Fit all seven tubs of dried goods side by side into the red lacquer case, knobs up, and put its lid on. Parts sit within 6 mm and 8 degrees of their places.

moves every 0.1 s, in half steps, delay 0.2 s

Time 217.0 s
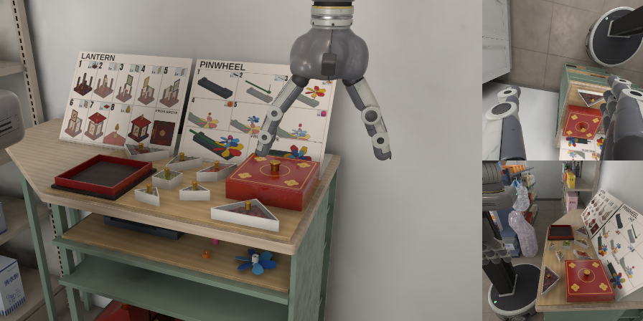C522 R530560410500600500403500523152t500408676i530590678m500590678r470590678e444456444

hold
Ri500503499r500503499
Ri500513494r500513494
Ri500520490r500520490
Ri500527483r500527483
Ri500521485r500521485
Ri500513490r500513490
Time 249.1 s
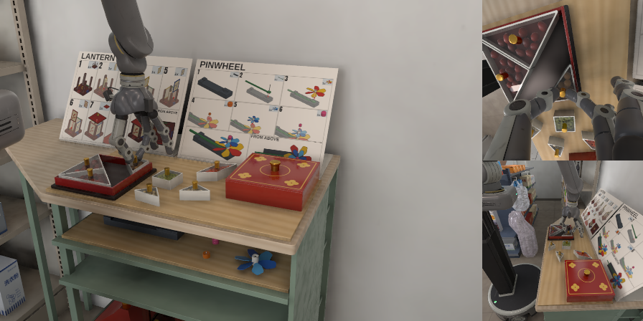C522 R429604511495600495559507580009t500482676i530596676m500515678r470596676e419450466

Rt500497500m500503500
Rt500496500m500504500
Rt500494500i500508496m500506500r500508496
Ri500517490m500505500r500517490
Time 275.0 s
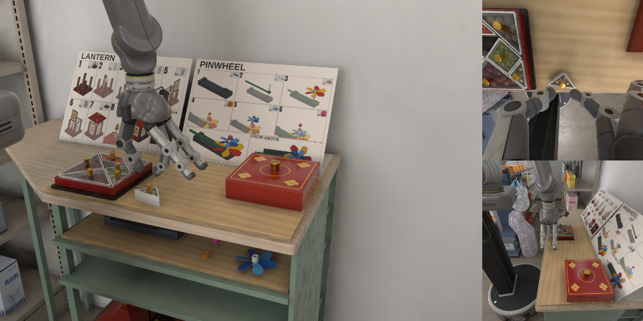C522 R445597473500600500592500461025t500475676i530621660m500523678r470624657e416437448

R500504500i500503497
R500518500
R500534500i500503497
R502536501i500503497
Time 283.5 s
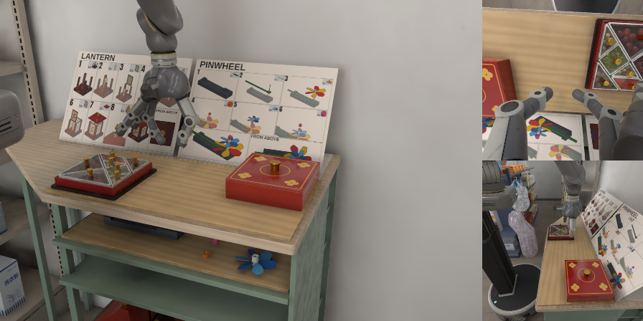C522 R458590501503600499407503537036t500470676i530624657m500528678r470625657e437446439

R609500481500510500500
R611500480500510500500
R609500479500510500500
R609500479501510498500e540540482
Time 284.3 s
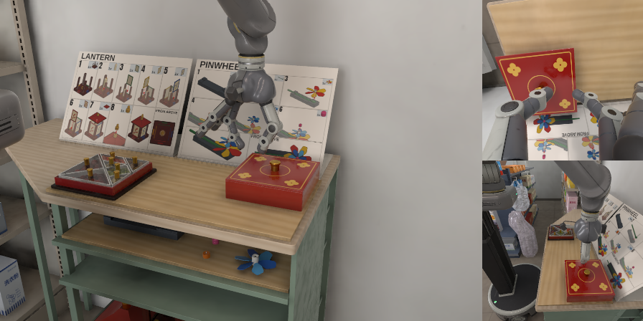C522 R506590492500600500414500551036t500470676i530624657m500528678r470625657e455462430

R535504493501504498500
R515502498
hold
hold
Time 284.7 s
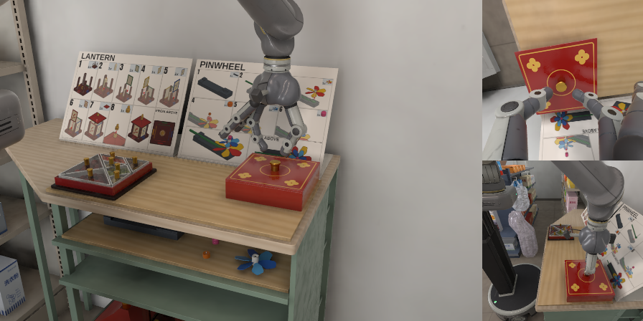C522 R517591490500600500416499555036t500470676i530624657m500528678r470625657e460469430

hold
R500518500
R500536500
R500540500
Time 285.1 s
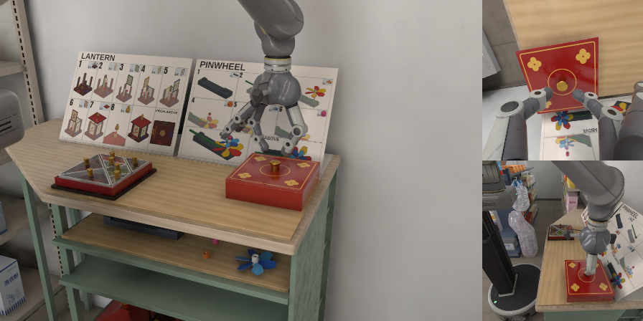C522 R517592490500600500416500555036t500470676i530624657m500528678r470625657e460469430

R500530500t500505500m500495500
R498522499t500506500
R500514500t500506500m500494500
Rt500506500m500494500
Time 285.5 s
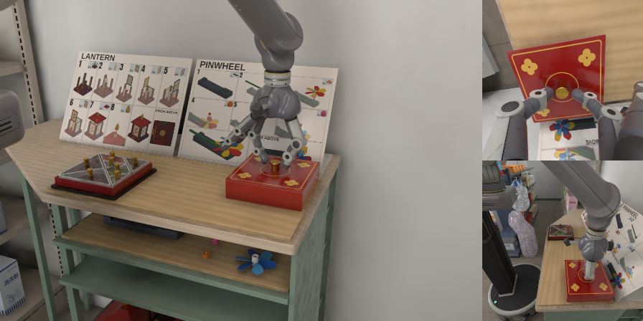C522 R517599490500600500416500555029t500473676i530624657m500525678r470625657e462473431

Rt500501500m500494500
Rt500502499m500499499
Rt500507497i500498502m500491496r500498502
Rt500514495i500493506m500483493r500494505
Rt500517493i500493506m500476490r500493506
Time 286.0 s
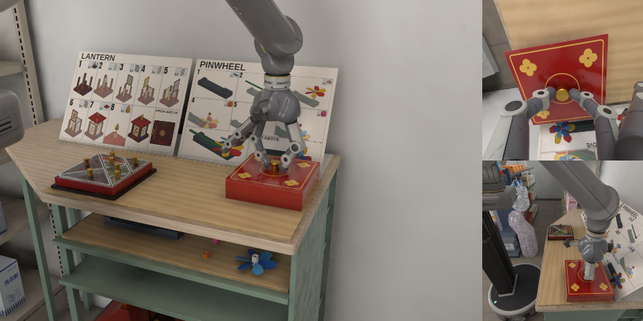C522 R517600490500600500416500555023t500475677i530624657m500521679r470625657e462474431

Rt500516494i500492506r500492506
Ri500492506r500492506
Ri500492506r500492506
Ri500492505r500492505
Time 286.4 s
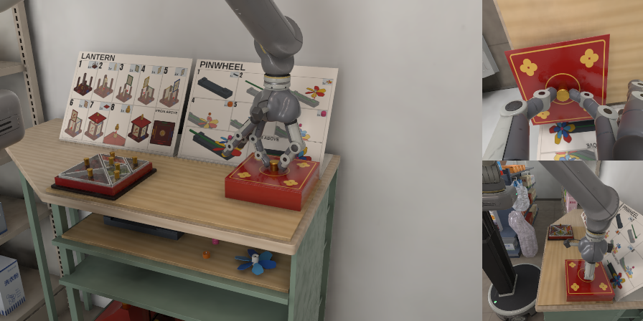C522 R517600490500600500416500555020t500478675i530617663m500521678r470618663e462474431

Ri500492505r500492505
Ri500493504r500492505
Ri500492504r500492505
hold
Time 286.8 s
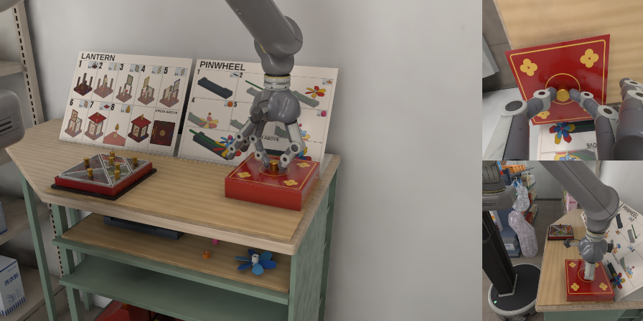C522 R517600490500600500416500555020t500478675i530606671m500521678r470606671e462474431

Ri500494503
Ri500495502
R500492500
R498482499
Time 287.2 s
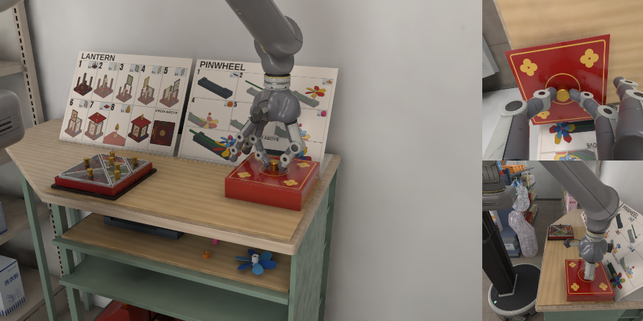C522 R517600490500600500416500555020t500478675i530598675m500521678r470600675e462474431

R494464500
R487444502
R469434505
R452436509
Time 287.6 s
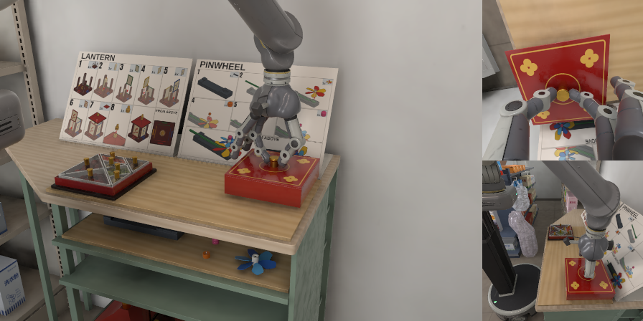C522 R517595490500600501416500555020t500478675i530595676m500521678r470599675e459469430

R434454511497500500500e466450494
R417474515
R408490517
R403496519500500500500
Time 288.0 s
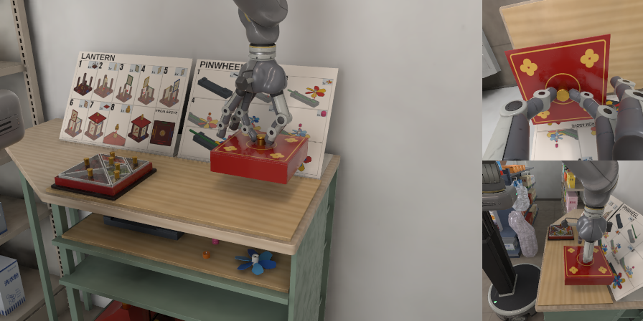C522 R505583492501600500416501555020t500478675i530595676m500521678r470599675e452457429

R403498516
R403498516
R405498518
R405500518
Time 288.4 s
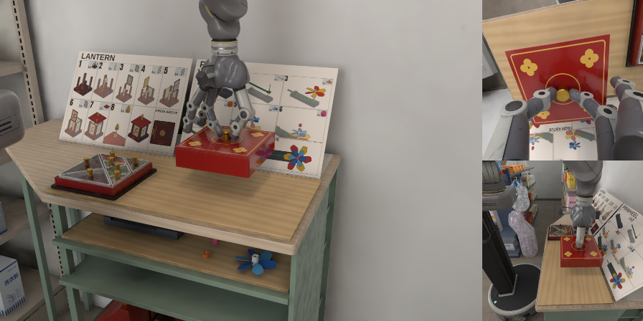C522 R483582496501600500416501555020t500478675i530595676m500520678r470599675e443449432

R403500516
R403498516498500499500e467480516
R405498518e466482518
R405498518
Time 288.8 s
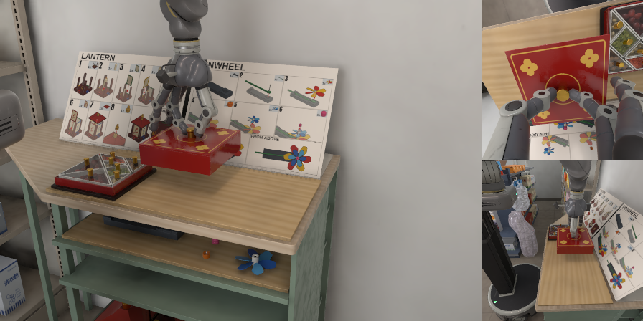C522 R465583499501600500416501555020t500478675i530595676m500520678r470599675e436444435

R405498518
R403500516
R405498518
R406498516
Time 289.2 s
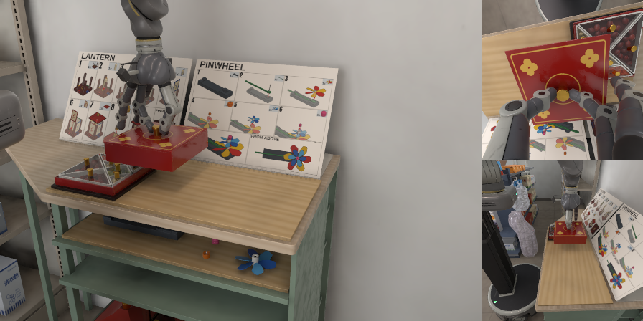C522 R441583504503600499417503555020t500478675i530595676m500520678r470599675e426439441

R416498514
R428500512499498502500
R447502509
R466508505500500500500
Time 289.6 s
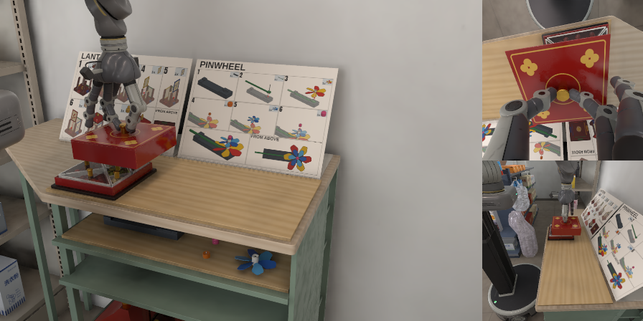C522 R421582507503600499416503555020t500478675i530595676m500520678r470599675e419437446

R483508501
R494504500
hold
hold
